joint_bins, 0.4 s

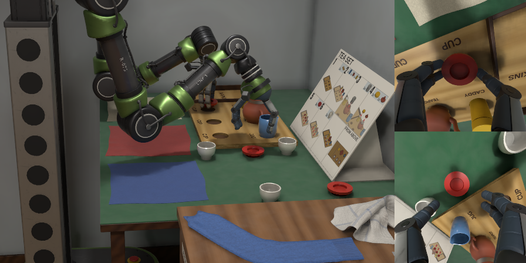R joints -24 10 116 -30 -97 -140, 512 -92 85, 0 0 -100, -88 47 0, 78, tips 0 -48 145, 12 47 147, -12 47 147. L joints -5 -6 127 -39 -104 -123, 418 261 48, 0 0 -100, 38 93 0, 58, tips 0 38 145, 12 -38 146, -12 -37 146. Torso joints 521. Base. Camera 159 -1870 763, 10 93 -36, 100 -10 2

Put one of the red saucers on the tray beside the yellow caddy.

132 125 126 130 132 130 163 128 128 128 128 128 128 128 128 128 128 127 127 128 129 129 88 128 128 128 128 128 128 128 128 128 128 128 128 128
